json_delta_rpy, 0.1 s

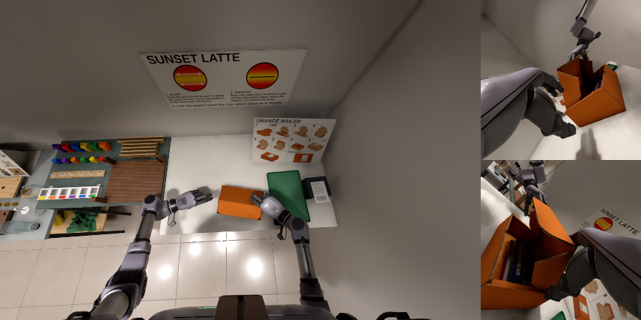R 326 -101 131, 50 26 -82, 41 76 50, 80, tips 15 -2 124, 25 91 125, 5 95 126, -11 40 66, -27 37 59. L 343 178 107, 33 -64 -69, -9 71 -70, 70, tips 15 -4 125, 24 -89 125, 5 -89 126, -11 -40 66, -27 -38 60. Base. Camera 216 -1 976, 36 -1 -93, -2 -100 0

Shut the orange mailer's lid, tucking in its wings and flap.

{"right": {"position": {"x": 12.6, "y": -1.5, "z": -2.1}, "rotation": {"roll": -0.5, "pitch": 3.0, "yaw": 2.7}, "grip": 0.84}, "left": {"position": {"x": -9.6, "y": -0.4, "z": 15.2}, "rotation": {"roll": 0.9, "pitch": 0.2, "yaw": 0.6}}}
